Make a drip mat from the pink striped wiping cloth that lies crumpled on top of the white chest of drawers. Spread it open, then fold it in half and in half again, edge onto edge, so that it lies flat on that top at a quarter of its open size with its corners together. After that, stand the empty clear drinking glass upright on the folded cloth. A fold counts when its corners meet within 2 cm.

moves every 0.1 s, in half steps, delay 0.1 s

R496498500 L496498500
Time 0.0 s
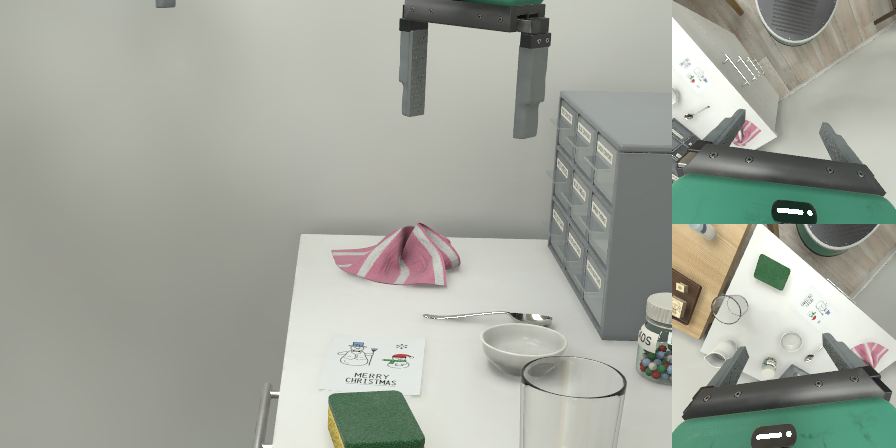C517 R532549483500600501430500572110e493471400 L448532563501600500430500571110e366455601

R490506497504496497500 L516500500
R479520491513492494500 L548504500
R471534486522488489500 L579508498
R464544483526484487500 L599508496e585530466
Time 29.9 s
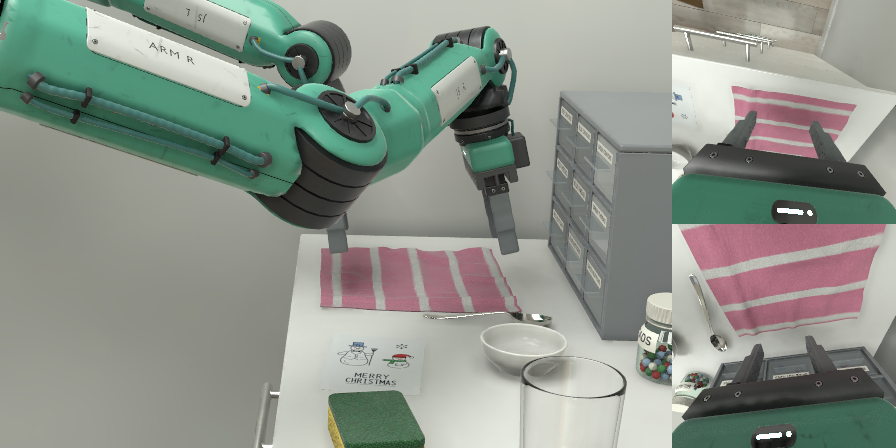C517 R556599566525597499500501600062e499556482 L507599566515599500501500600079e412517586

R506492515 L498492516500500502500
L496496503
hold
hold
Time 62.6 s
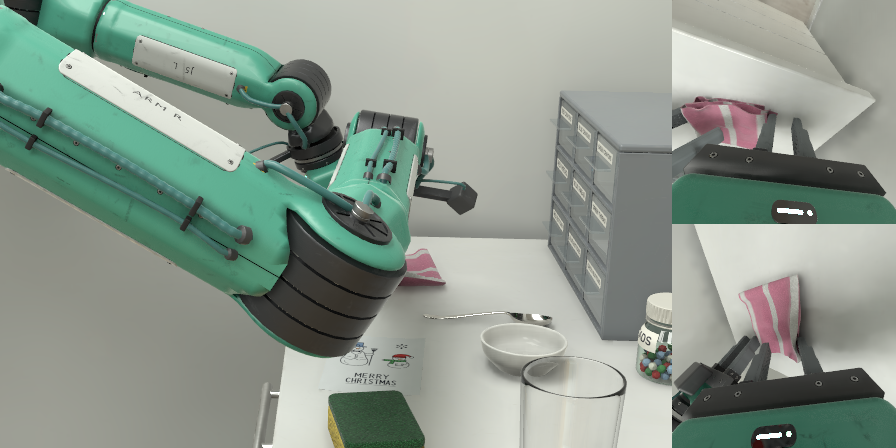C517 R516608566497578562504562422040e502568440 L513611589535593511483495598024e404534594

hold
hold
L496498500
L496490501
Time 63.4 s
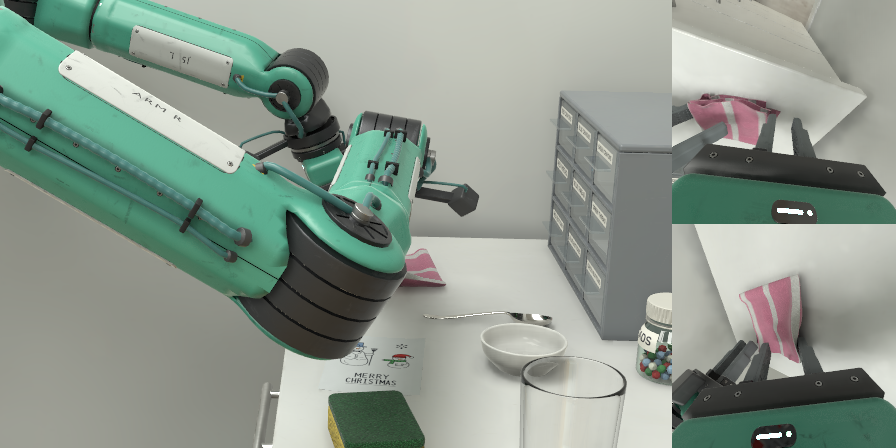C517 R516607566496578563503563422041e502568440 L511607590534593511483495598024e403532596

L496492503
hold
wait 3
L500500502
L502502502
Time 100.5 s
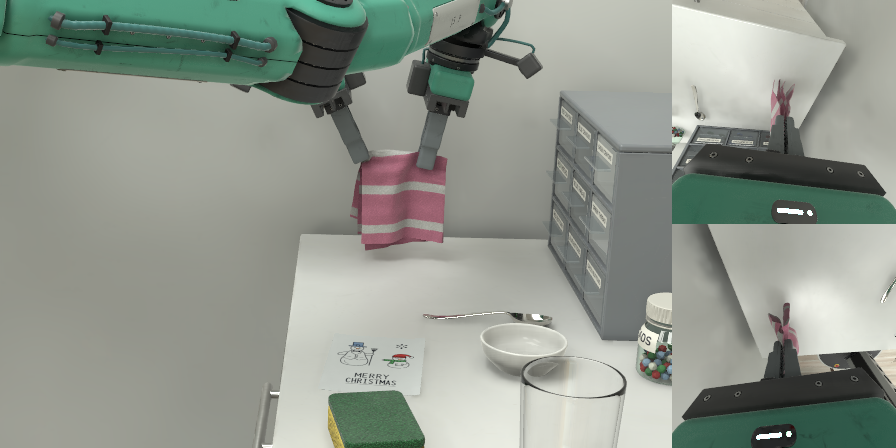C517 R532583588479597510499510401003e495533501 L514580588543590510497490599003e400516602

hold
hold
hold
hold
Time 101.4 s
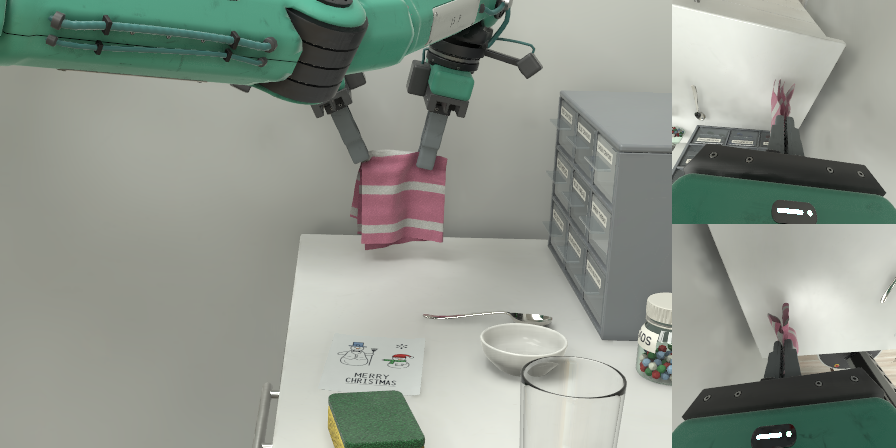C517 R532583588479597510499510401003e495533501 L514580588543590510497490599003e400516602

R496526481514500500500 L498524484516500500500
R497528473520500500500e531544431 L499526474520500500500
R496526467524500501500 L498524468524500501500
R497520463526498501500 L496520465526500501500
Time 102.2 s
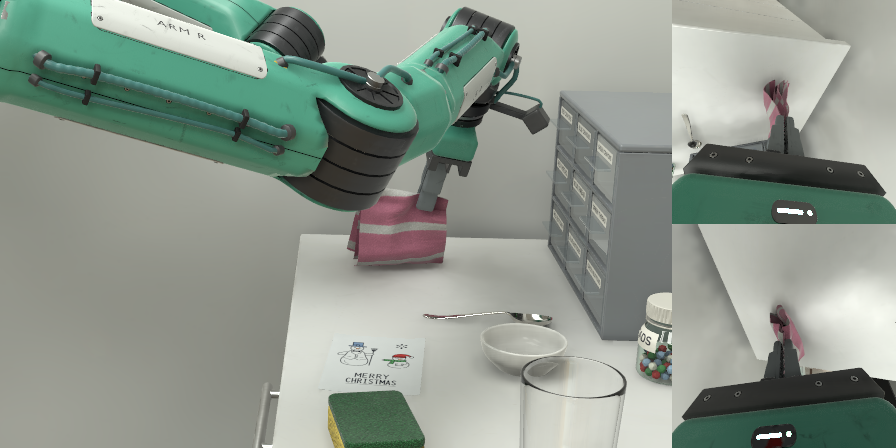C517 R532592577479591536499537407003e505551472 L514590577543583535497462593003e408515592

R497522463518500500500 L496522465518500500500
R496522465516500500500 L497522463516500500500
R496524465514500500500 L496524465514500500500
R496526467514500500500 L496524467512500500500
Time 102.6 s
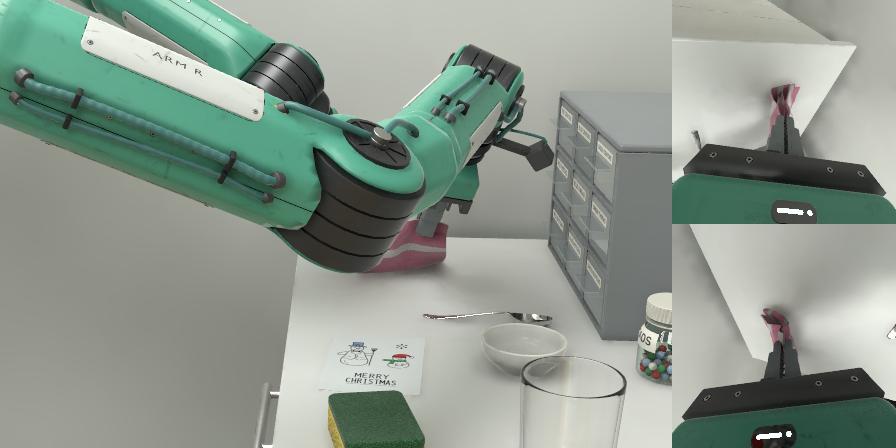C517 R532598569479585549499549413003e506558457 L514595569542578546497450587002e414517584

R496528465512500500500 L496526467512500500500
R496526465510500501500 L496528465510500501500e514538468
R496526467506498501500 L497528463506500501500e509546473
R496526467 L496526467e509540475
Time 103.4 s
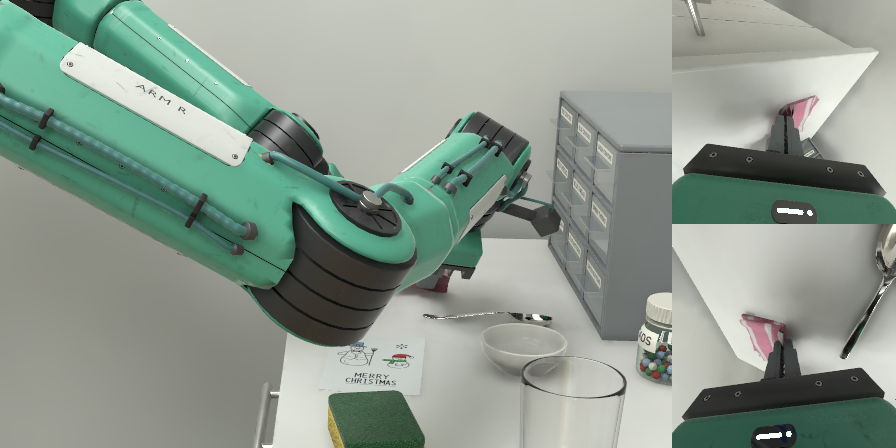C517 R531609556480579557500558419003e503566440 L513606556542573554498441581002e419527572

hold
hold
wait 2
R500498500 L496498501
hold
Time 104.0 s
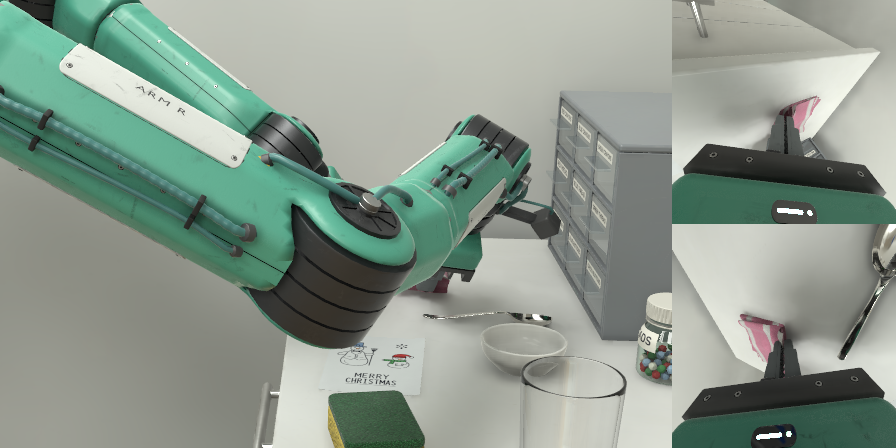C517 R532609556480580557499558419003e503566440 L513607556542573554498441581002e419528572

hold
hold
R499488512496502498500 L499486510494500499500
R499478524491504495500 L498476520488500499500
R499466538481504492500 L498464532482500498500
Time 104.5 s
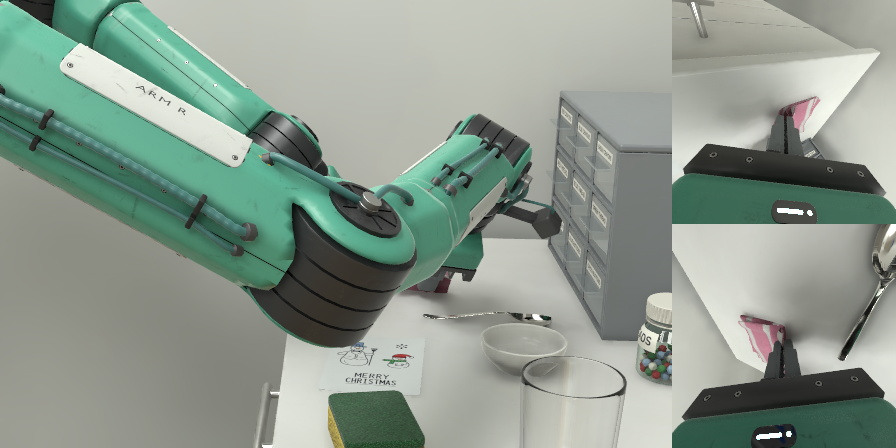C517 R532608557480580556499557418003e503565441 L513606556542574553498442582002e419527573

R499458544475506491500 L497456538478500499500
R500454546473506489500 L499452544474500499500
R500456544471504488500 L498452544470500498500
R500456544471504488500 L500450546470500500500
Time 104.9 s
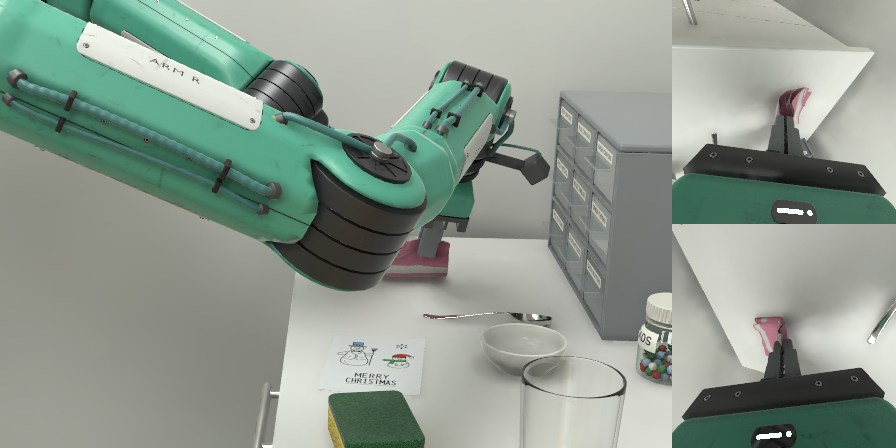C517 R532601566487589543499543410003e506558455 L514598564543581541497456590002e413522585

R500458544471504490500 L498452546470500500500
R500458546473504491500 L498454550472500499500
R498458548475502491500 L497456554476500499500
R498458550479502491500 L497458554480500500500
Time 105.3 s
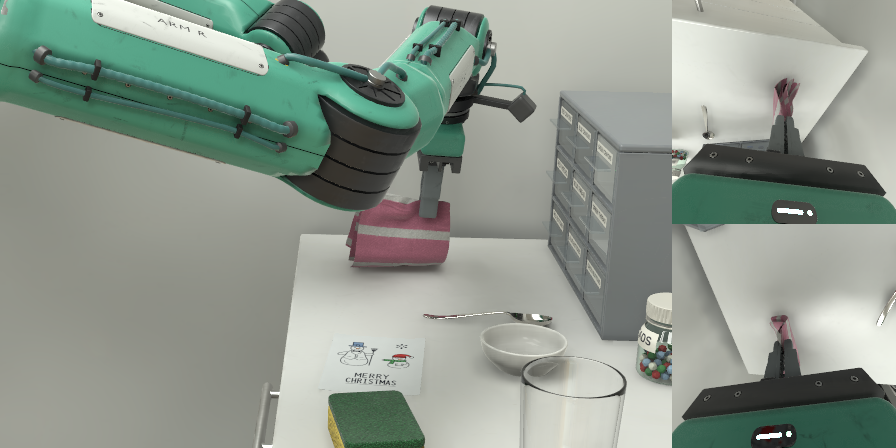C517 R533593576494597523499523403003e505548475 L514588575543588522497477597002e405519596

R500462548481502492500 L498462552482500498500
R499470538485500494500 L499470542484500498500
R497480526488500497500 L497480528490500499500
R497488510 L497488510496500500500
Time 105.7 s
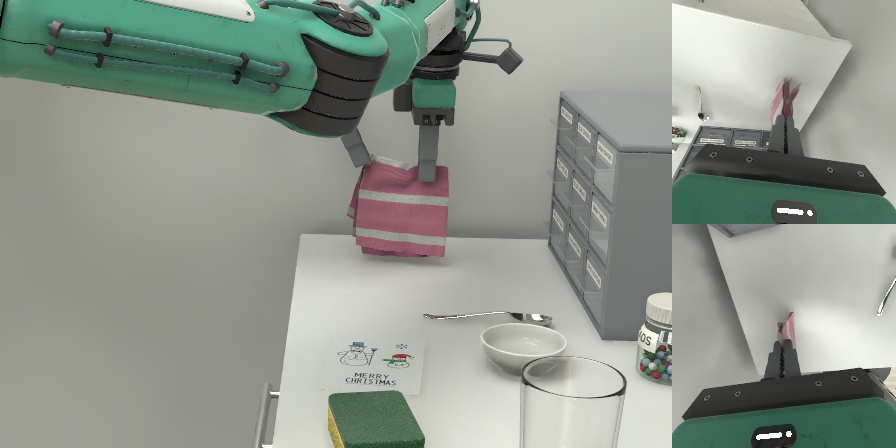C517 R533585586499600509499509400003e499538494 L514580586544590509497491600002e400519602

R498494502
L498498498
L498498500500500500500
hold
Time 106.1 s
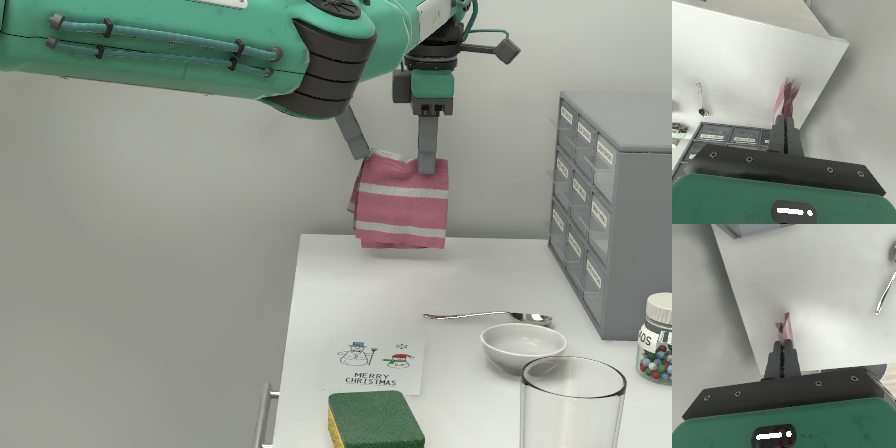C517 R533584588500600507499507400003e497536498 L514579587544590508497493600002e399519602

hold
hold
R497498496
hold
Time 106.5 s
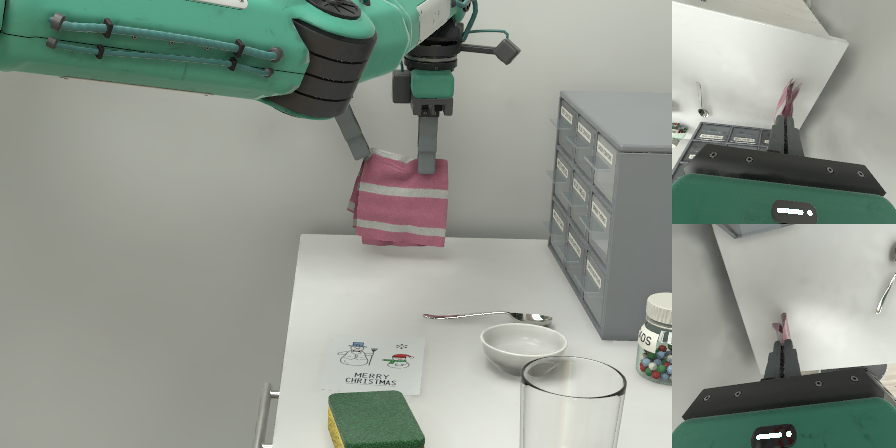C517 R532584588500600507499507400003e497536498 L514579588544590508497493600002e399519602

hold
hold
hold
hold
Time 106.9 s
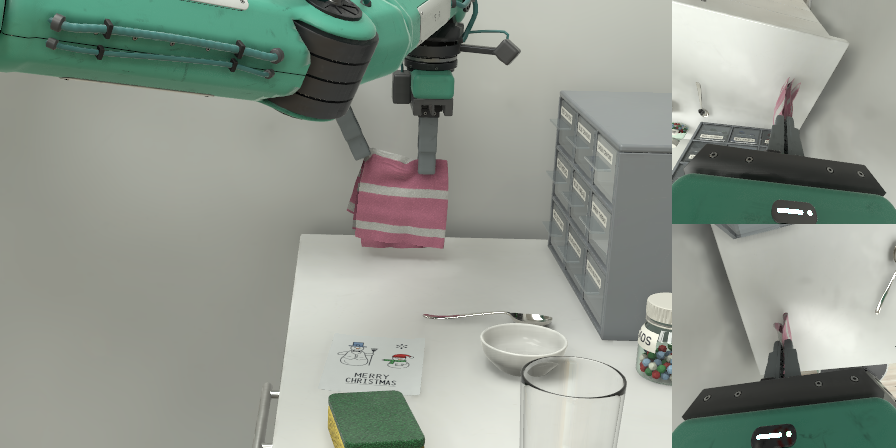C517 R532584588500600507499507400003e498536497 L514579587544590508497493600002e399519602

hold
hold
hold
hold
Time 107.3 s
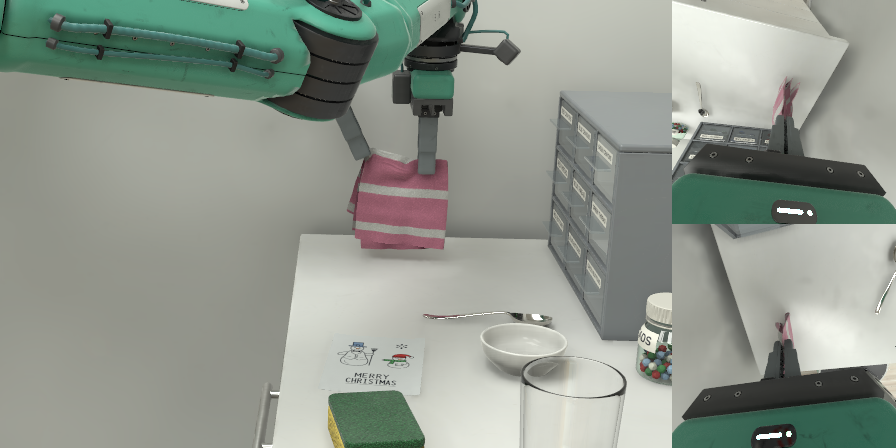C517 R532584588500600507499507400003e498536497 L514579587544590508497493600002e399519602

hold
hold
hold
hold
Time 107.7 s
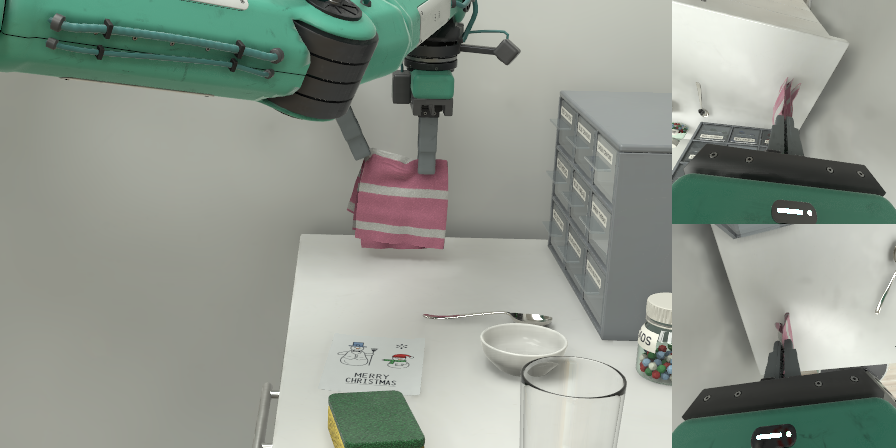C517 R532584588500600507499507400003e498536497 L514579587544590508497493600002e399519602

hold
hold
hold
hold
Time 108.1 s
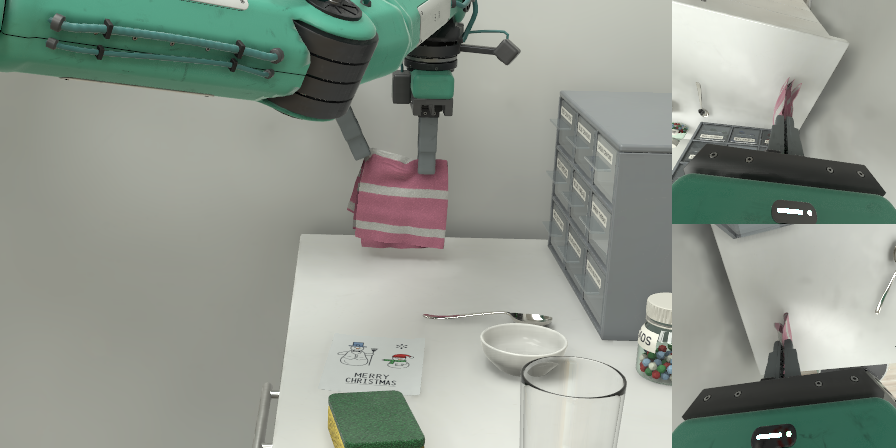C517 R532584588500600507499507400003e498536497 L514579587544590508497493600002e399519602

hold
R498498488498500500500 L497498490498500500500
R497498475496500500500 L497500477496500500500
R497498461492500499500 L497500463494500499500
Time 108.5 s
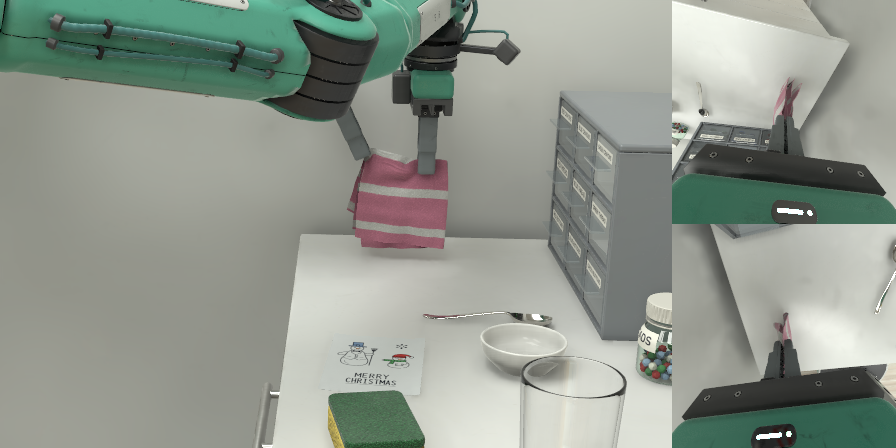C517 R532584587500600506499506400003e498536496 L514579587544590507497493600002e399519602

R498496453490500501500 L498500455492500499500
R498496451490500501500e513500473 L496502453490500501500
R498498451490500501500e514498471 L496504451488500500500
R498500451488500500500 L496504449488500499500
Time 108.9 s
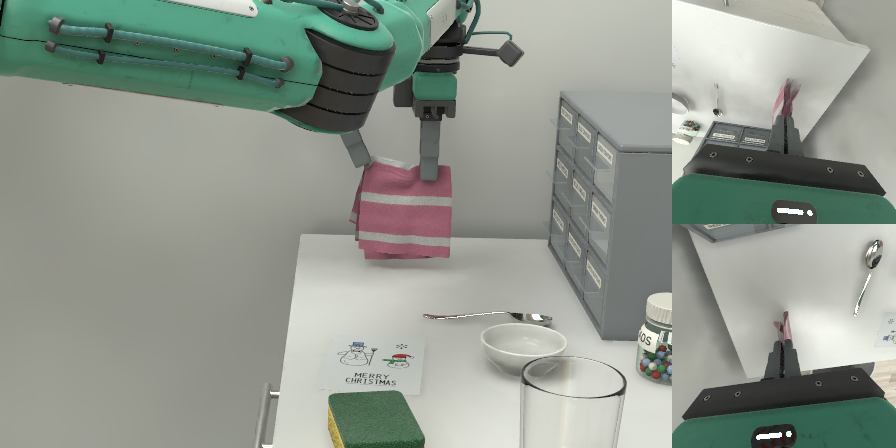C517 R533584578500600500499500400003e502537489 L514580578544590502497499600002e400520601

R498502451488500500500 L496504451488500499500
R497502461490500501500 L497502463490500501500
R497500475492500501500 L497500477
R498498488496500500500 L497500490498500500500
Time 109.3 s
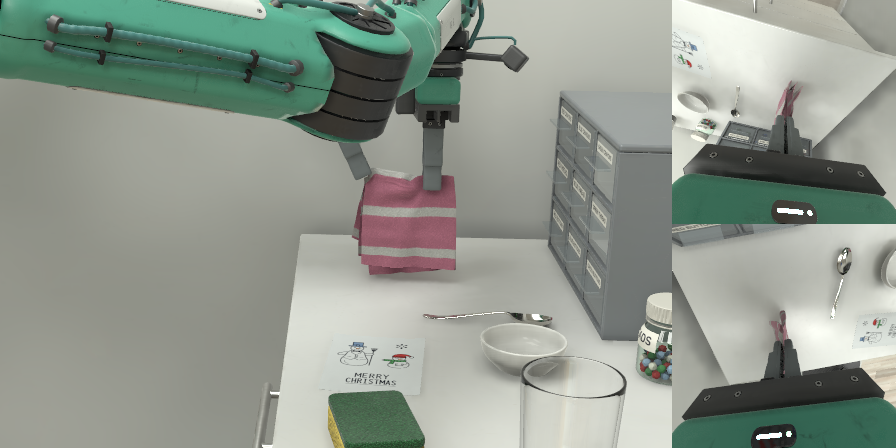C517 R533585568500600493499493400003e505538483 L514581568544590494497508600002e401522600

hold
R496498500
L496496500
hold
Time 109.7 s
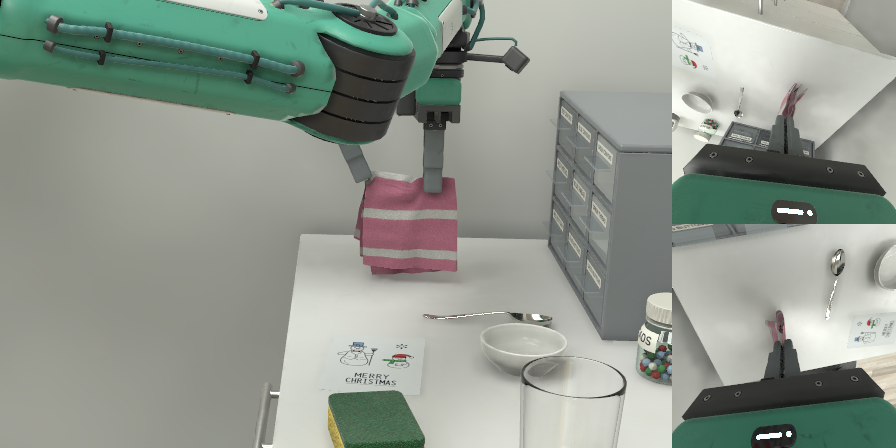C517 R533585567500600491499491400003e505538483 L514581567544590494497508600002e402523600

hold
hold
R496498501
hold
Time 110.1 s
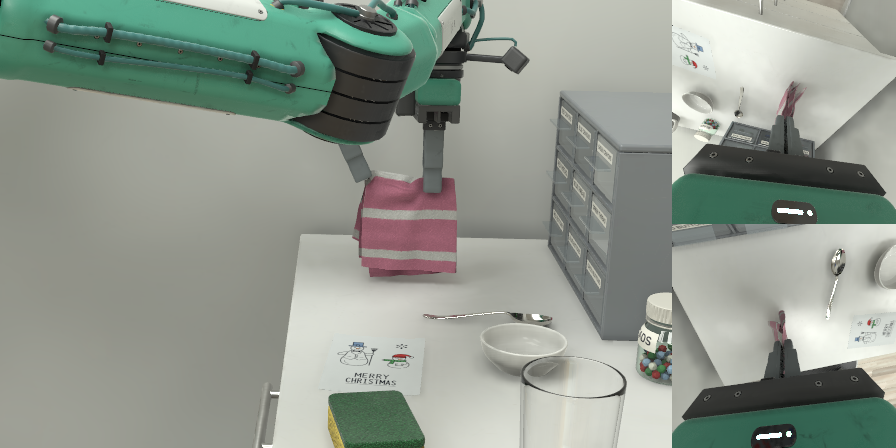C517 R533585567500600491499491400003e505538483 L514581567544590494497508600002e402523600

hold
hold
hold
hold
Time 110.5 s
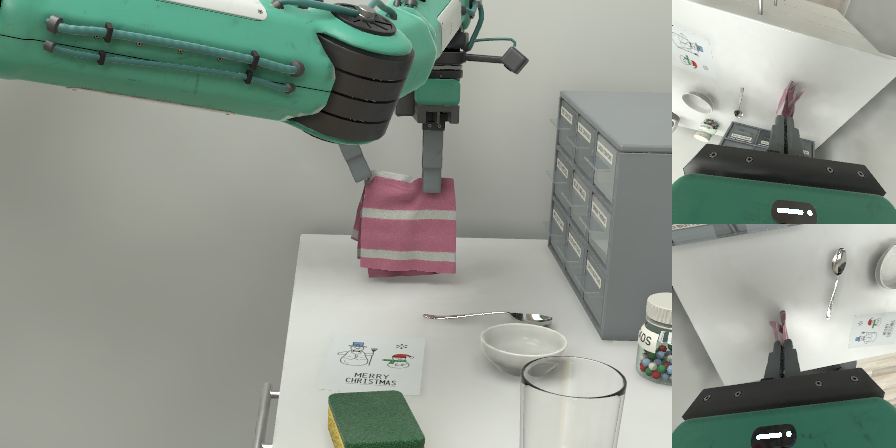C517 R533585567500600491499491400003e505538483 L514581567544590494497508600002e402523600

hold
hold
hold
hold
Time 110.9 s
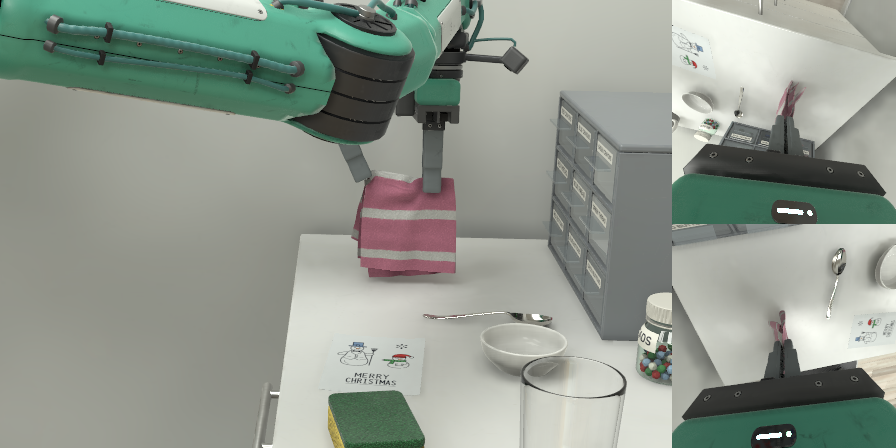C517 R533585567500600491499491400003e505538483 L514581567544590494497508600002e402523600

hold
hold
hold
hold
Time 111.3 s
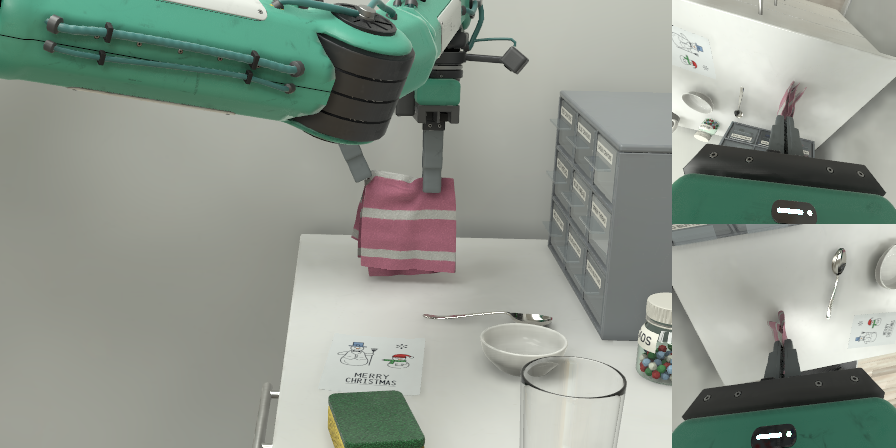C517 R533585567500600491499491400003e505538483 L514581567544590494497508600002e402523600

hold
hold
hold
hold
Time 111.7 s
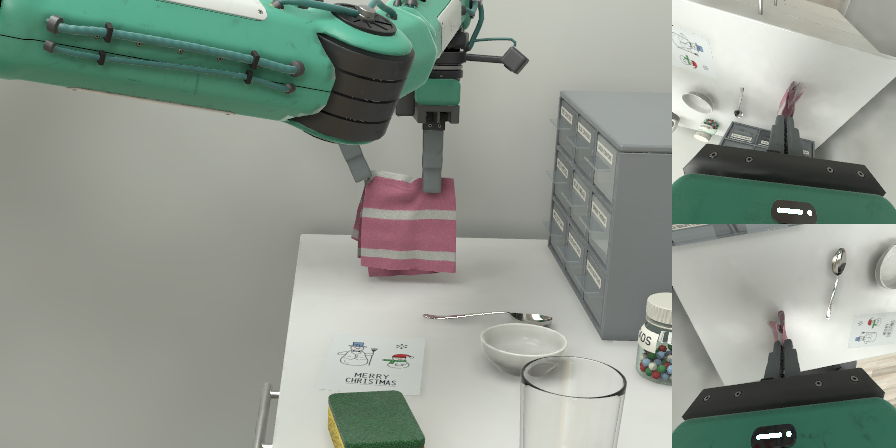C517 R533585567500600491499491400003e505538483 L514581567544590494497508600002e402523600

R498498504 L498500504498500500500
R497500508498500500500 L497502510
R498502514 L496506516498500500500
R498504518498500500500 L496506520
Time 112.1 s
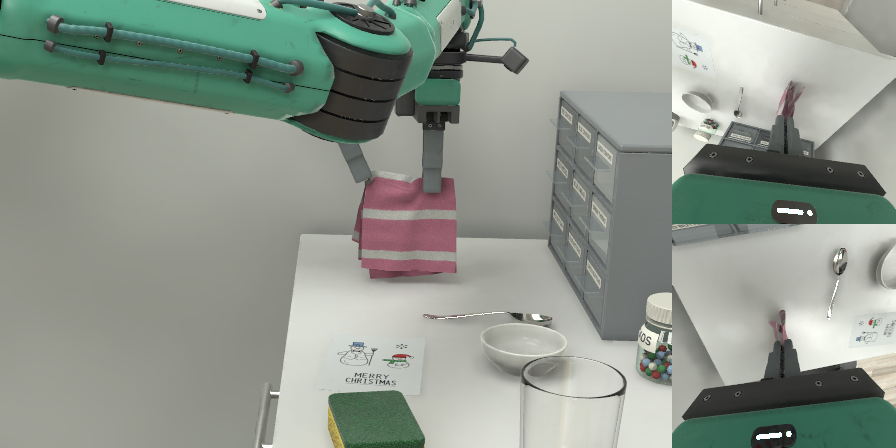C517 R533585568500600491499491400003e504538484 L514582568544590493497509600002e401523600

R498504520 L498506520
R498504520500500498500 L498506520
R497504522 L498506520
R499504522502500498500 L497504522502500498500
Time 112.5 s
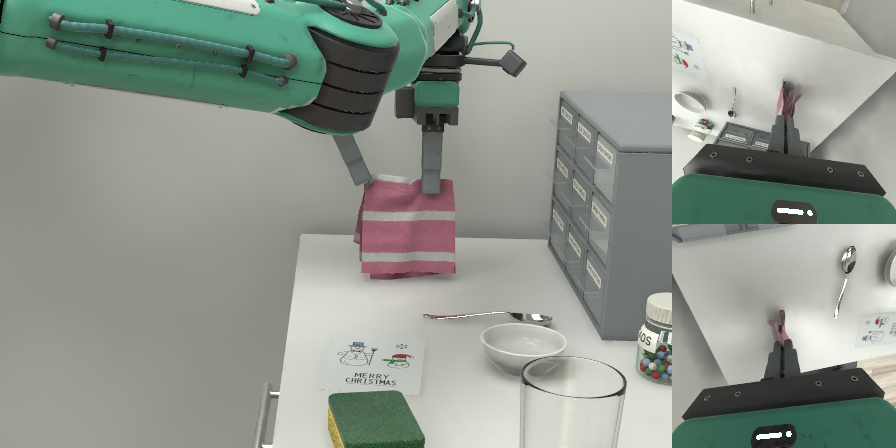C517 R533587572500599490499490401003e502537489 L514584572544590492497510599002e400525601

R497502522 L497504522504500499500
R498502520504500499500 L495506522
R498502516 L496504516502500500500
R497502510 L497500512
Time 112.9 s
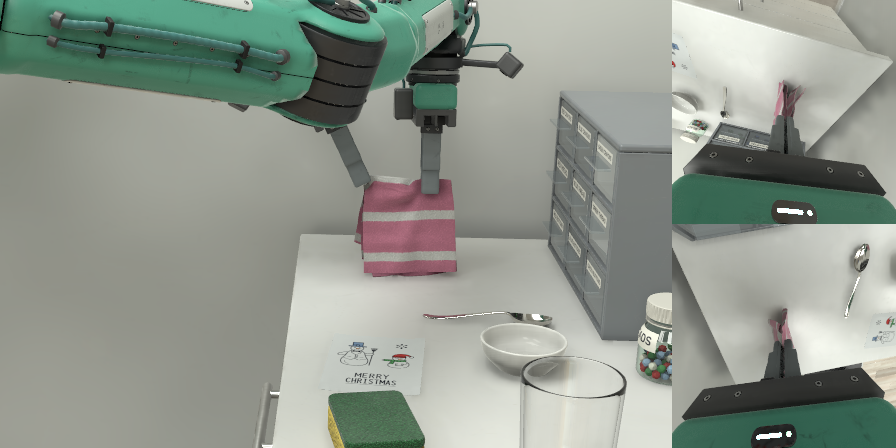C517 R533588577500600492499492400003e499537494 L514585577544590494498508600002e399525602

hold
hold
hold
hold
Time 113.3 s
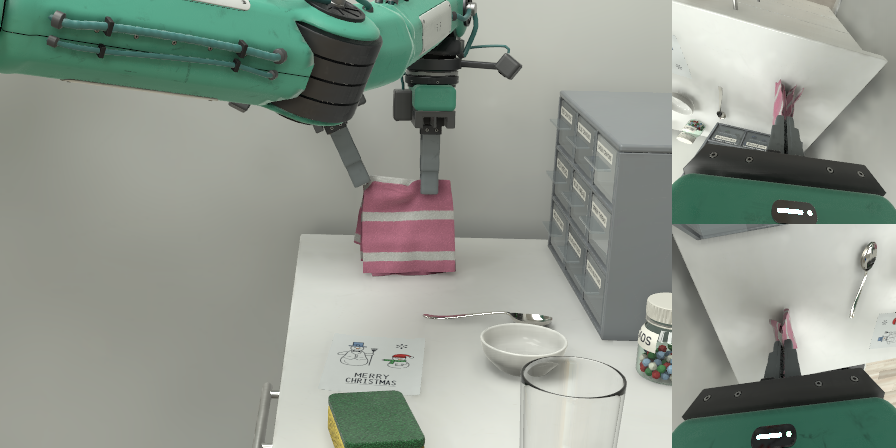C517 R533589579500600492499492400003e499537495 L514586579544590495497507600002e399526602

hold
R498498498
hold
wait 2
R498498498500500500500
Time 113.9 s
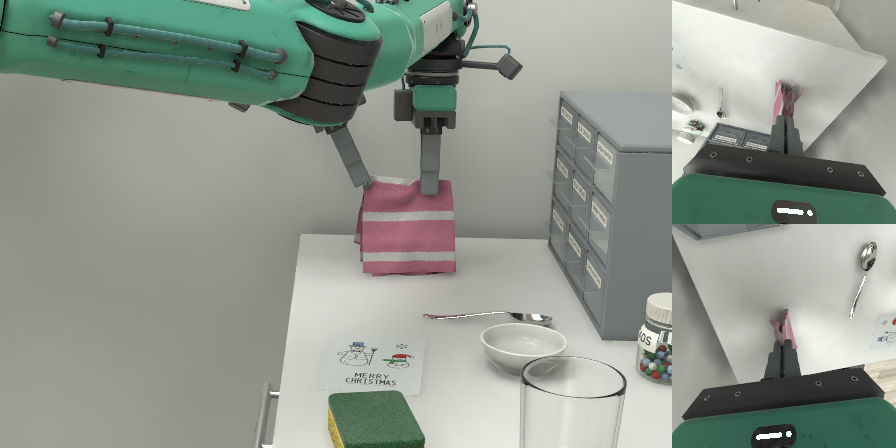C517 R533589578500600493499493400003e499537495 L514586579544590495497507600002e399526602

hold
hold
hold
L496498500
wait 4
R496502498504500500500 L496502498504500500500
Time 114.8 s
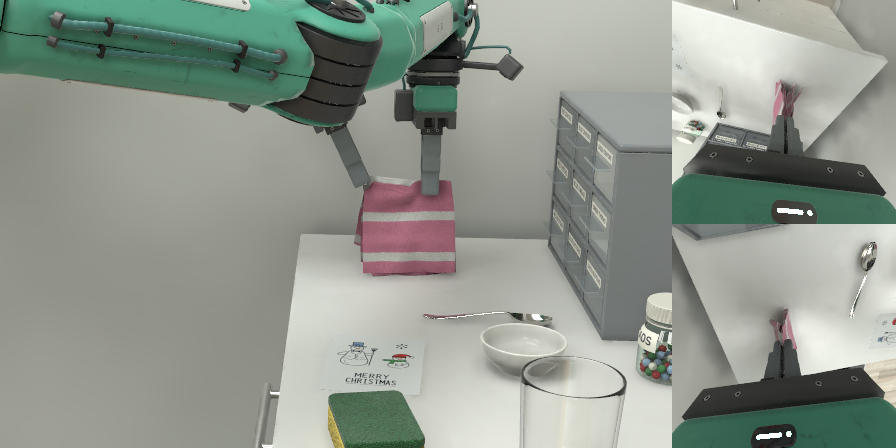C517 R533589578500600493499493400003e499537495 L514586579544590495497507600002e399526602

R497508496508500501500 L497508496510500501500
R499516492512500500500 L497516494514500500500
R497518492514500500500 L497520494516500500500
R497520492510500499500 L497522494
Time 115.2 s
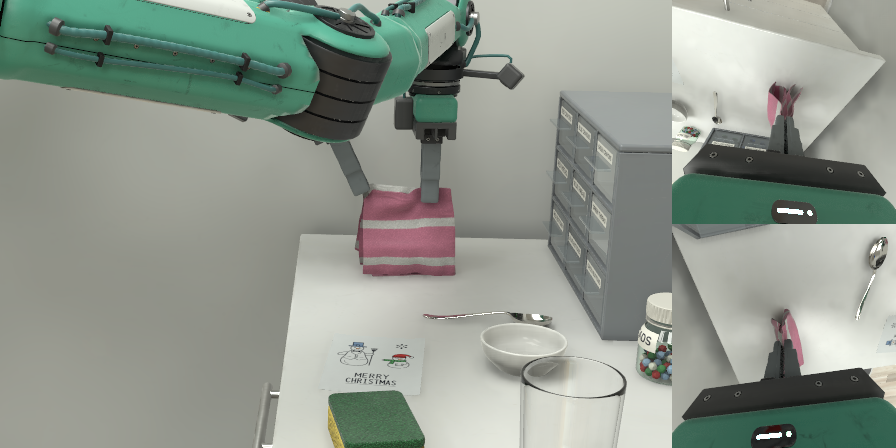C517 R533592577500600499499499400003e501540491 L514589578544590501497500600002e400525601

R497520494 L497522494
R497522494498500500500 L497524496498500500500
R497522496 L497524496
R497516496 L497518496
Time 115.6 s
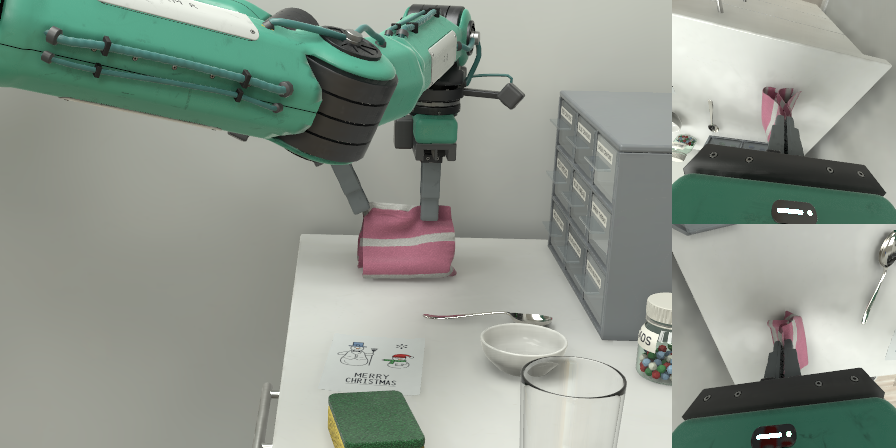C517 R533597576500600502499502400003e502543487 L514594577544590503498498600002e401527599

R499510496 L496510498
hold
L496498500498500500500
hold
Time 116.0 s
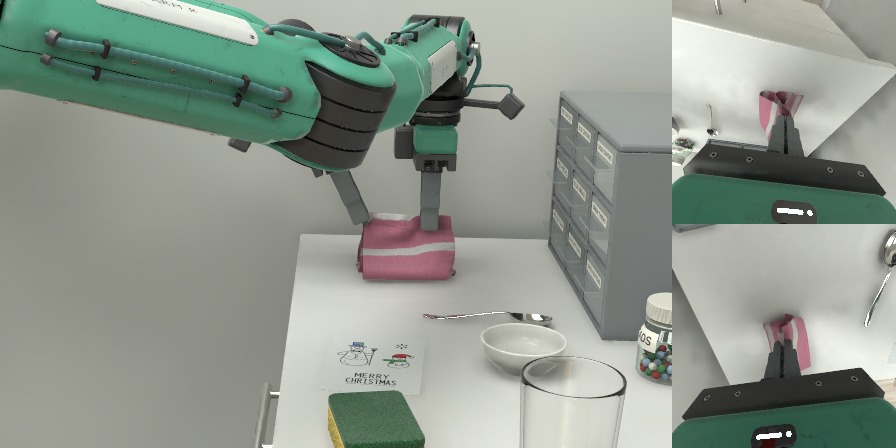C517 R533599576500600502499502400003e501545487 L514596576544590503498498600002e402529599

L496498500
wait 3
L496498498
hold
hold
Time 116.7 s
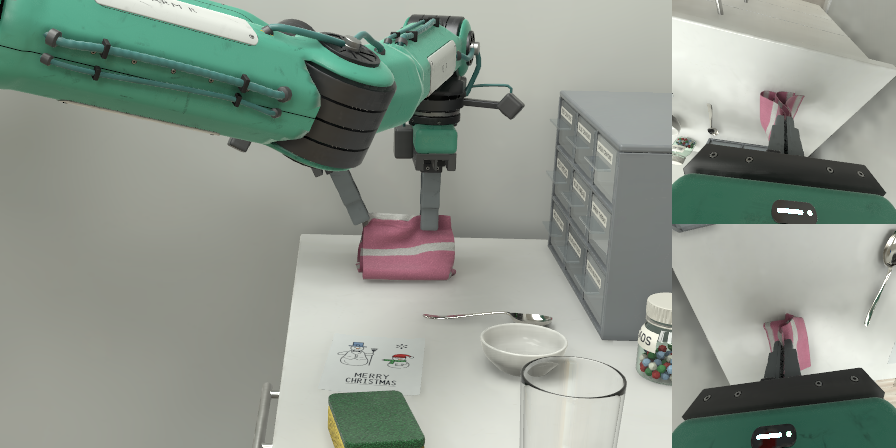C517 R533599576500600502499502400003e501545487 L514596576544590502498499600002e402529599

hold
R498494502 L496494503
R498492504498500500500 L495490505
R497488508 L497484508
R497484510 L497482510
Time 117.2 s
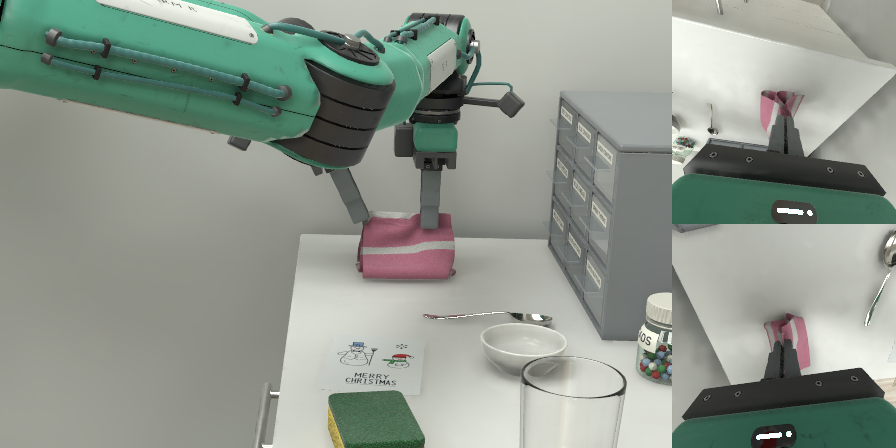C517 R533598576500600501499501400003e501544488 L514596576544590502498499600002e401529599

R497482510498500500500 L497482512498498500500
R497484510 L497482510
R497488508 L497484508498500500500
R498490504 L497490506
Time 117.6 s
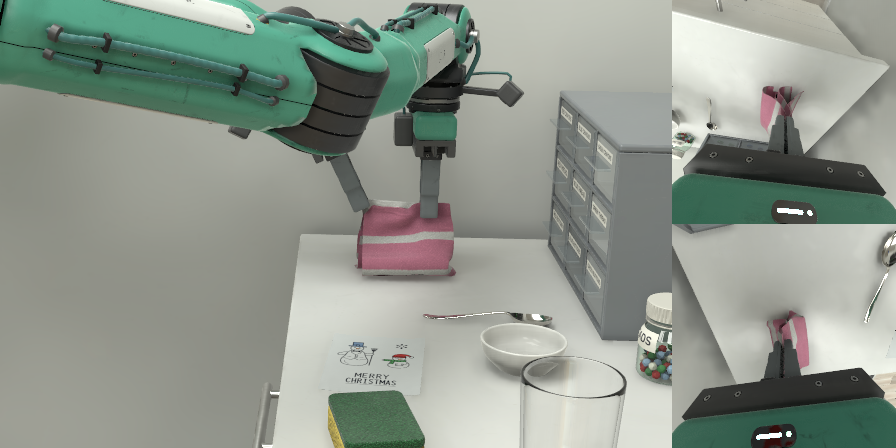C517 R533595579499600500499500400003e500542491 L514593578544590502497499600002e401527600

hold
L496496500
hold
hold
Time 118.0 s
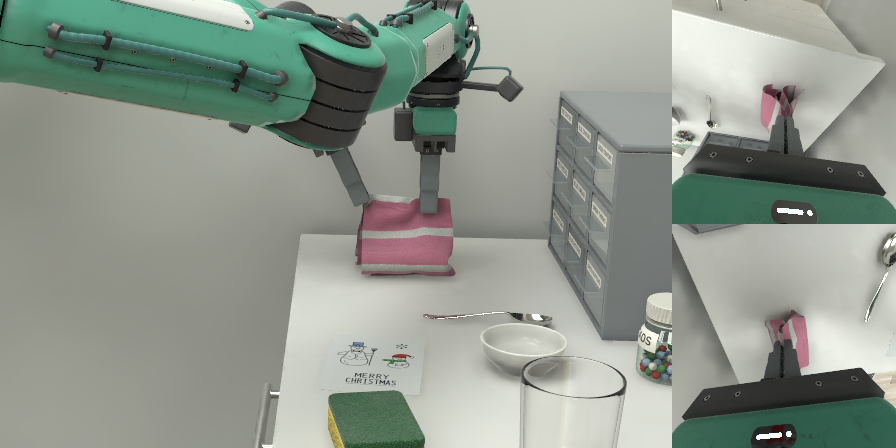C517 R533595579500600500499500400003e500541492 L514592579544590501497500600002e400527601

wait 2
R498494504502500498500 L498494504502500500500
R497488510504500499500 L497488510506500501500
R498482516508500499500 L496482518510500499500
R497480522512500500500 L497480522512500500500
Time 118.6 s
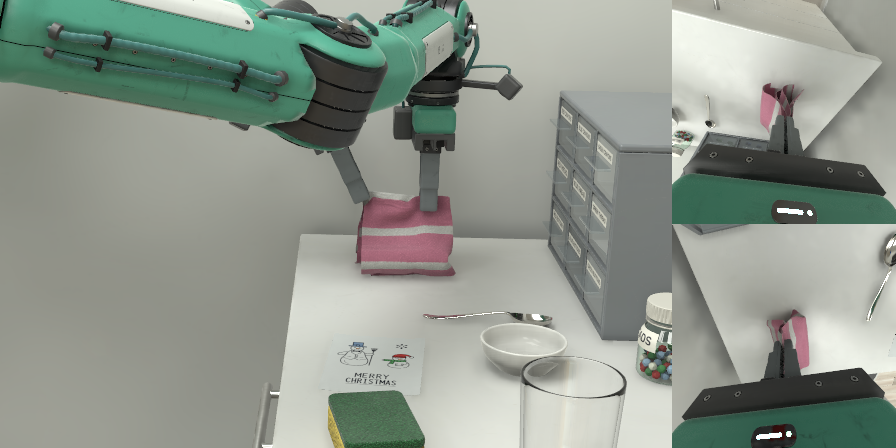C517 R533594580500600502499502400003e500541492 L514591580543590503497498600002e400526601

R499486528516500500500 L497486528516500500500
R498494530518500500500 L496496532518500500500
R498502530518500498500 L496504532516500500500
R498506530516500498500 L498504530516500500500
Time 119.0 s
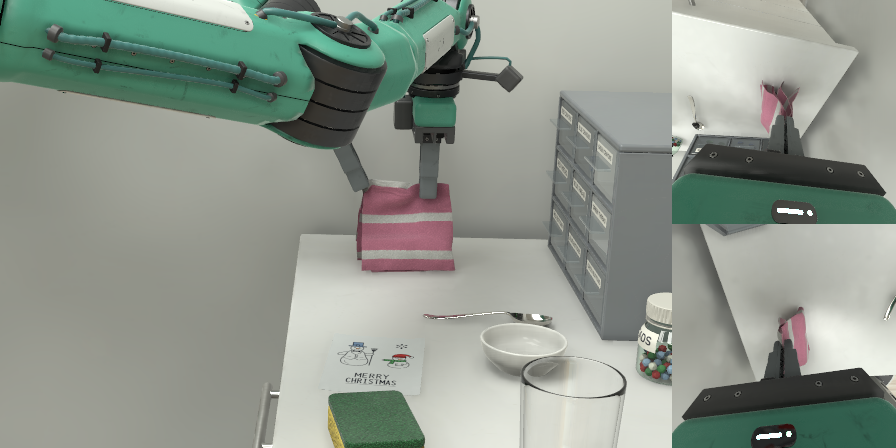C517 R533591586500599512499512401003e499541492 L514588586544589513497487599002e401523601

R497506524512500500500 L497504522512500501500
R496504516508500499500 L496502516508500501500
hold
hold
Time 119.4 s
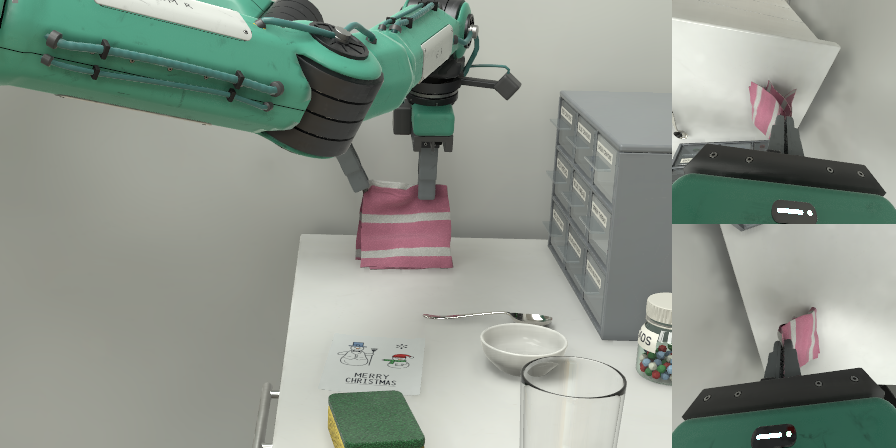C517 R533593591500598521499521402003e499543492 L514590591543588521498478598002e401522600

hold
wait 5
R497502506504500500500 L497504506504500500500
R499510512510500501500 L496510514510500499500
R498518520514500500500 L498518520514500500500
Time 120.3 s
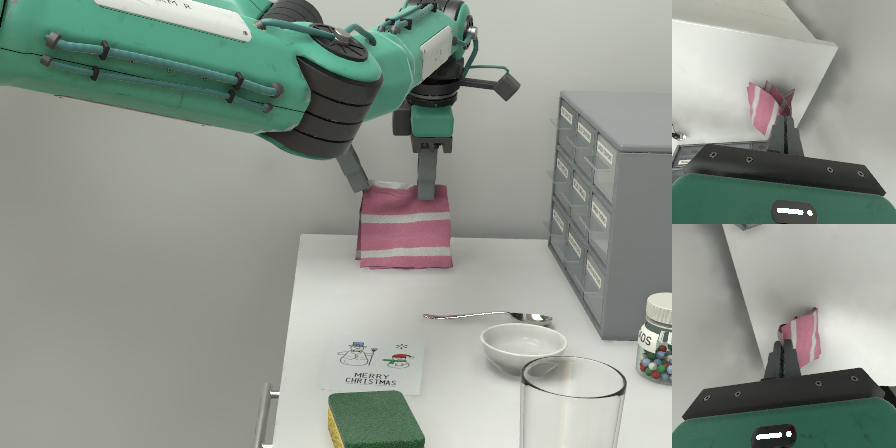C517 R533593592500597523499523403003e498544492 L514590592543588522497477597002e401522600

R499522524516500498500 L497524524516500500500
R499526526516500498500 L497530526514500500500
R497528524514500500500e489512509 L497530524514500500500
R498528520512500500500 L496530520512500501500
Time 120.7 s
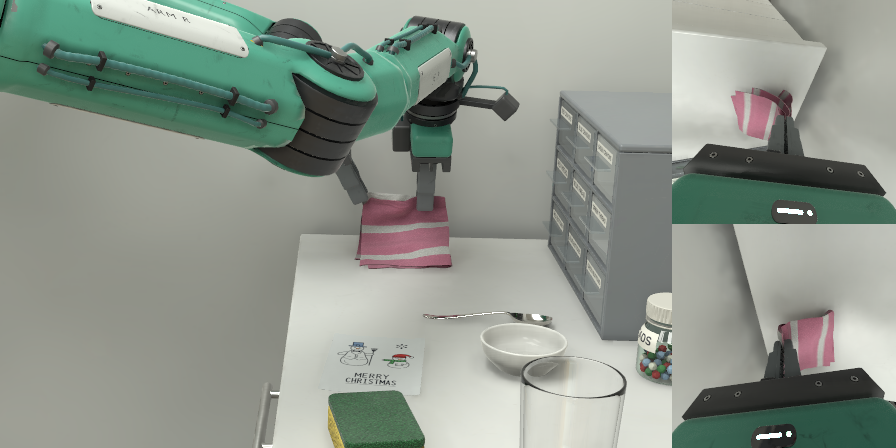C517 R533598597500594533499533406003e497548492 L514596597543585531497467594002e402524599

R498528516512500500500 L496532516512500501500
R499530512508500499500 L496534516508500499500
R499530510506500499500 L497532512504500499500
R497522508 L495526507502500500500
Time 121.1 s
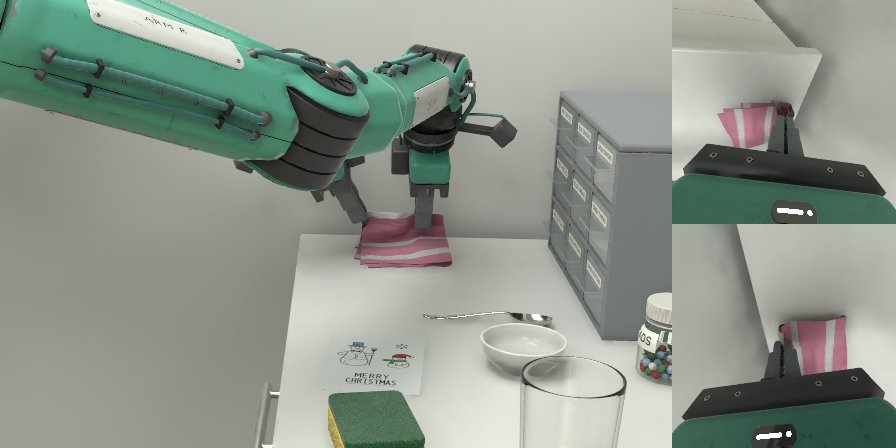C517 R533605601500592540499540408003e496551493 L514603601543582538498459591002e404527597

R497514506 L498516504502500500500
L498504502
L496500500
hold
